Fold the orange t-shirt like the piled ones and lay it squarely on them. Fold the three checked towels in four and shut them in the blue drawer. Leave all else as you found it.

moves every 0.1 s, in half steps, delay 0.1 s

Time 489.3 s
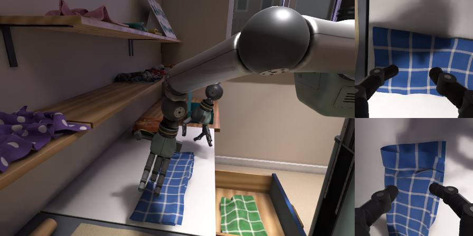C518 R518601478461592506592539494041t500470645i523603629m500528647r477599632e568506538 L484598399477597505513498599040t500530645i523398629m500472647r477397629e537499338

R500498490486532503500 L493498514497502497500
R500498490486532503500e494504489 L495498513499502496500
R499498488487532505500 L495498513499502496500
R499498488487532505500 L494498511499500496500
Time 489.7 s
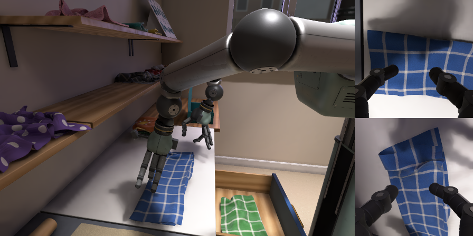C518 R517600476461592506586539468041t500470645i523603629m500528647r477599632e567508536 L482598402480598504514499599040t500530645i523398629m500472647r477397629e535499343

R501498487486534503500 L495498513499502496500
R502500489486534503500 L495498515499502496500
R499500488485532505500 L495498513497502495500
R499498488485532505500e494498489 L497500513
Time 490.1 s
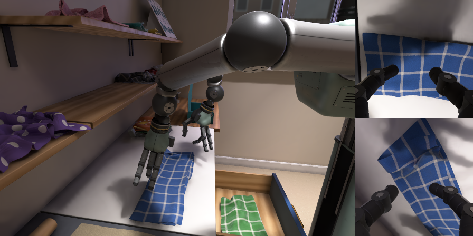C518 R517601473460591507574537444041t500470645i523603629m500528647r477599632e565510534 L481598405484599503515499599040t500530645i523398629m500472647r477397629e534499347

R501500487485530505500e491486488 L496500511499500496500
R501500485485530505500e493492485 L496500509499500496500
R501500485485532505500 L494500510499502496500
R499500486487532505500 L496502511499502496500
